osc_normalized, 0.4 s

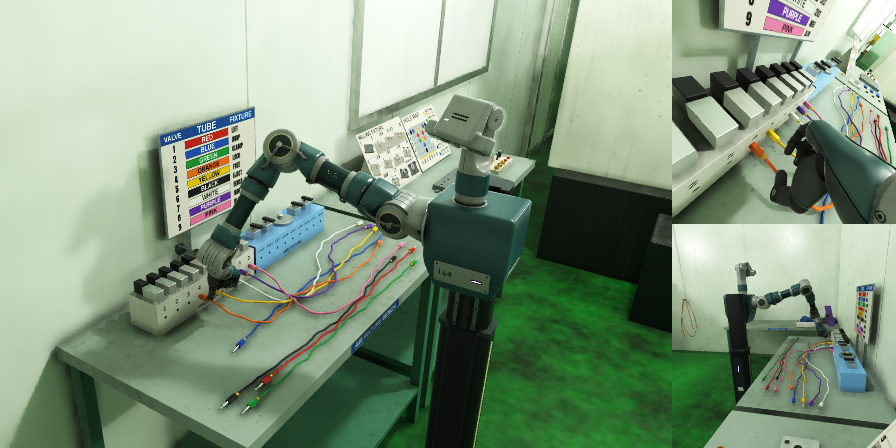R 199 -652 77, 4 -19 -98, -95 -31 2, 13, tips 17 27 106, 17 66 108, 7 44 68, -10 42 60, -22 40 54. Base. Camera 1305 349 979, -79 -44 -42, -50 86 4

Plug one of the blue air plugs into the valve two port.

[0.075, 0.272, 0.005, 0.027, 0.038, 0.633, 0.73, 0.000, 0.000, 0.000, 0.000, 0.000, 0.000, 0.000, -0.002, 0.024, 0.004, -0.015, 0.033, 0.001, -0.003, 0.022, 0.000, 0.000, 0.000]
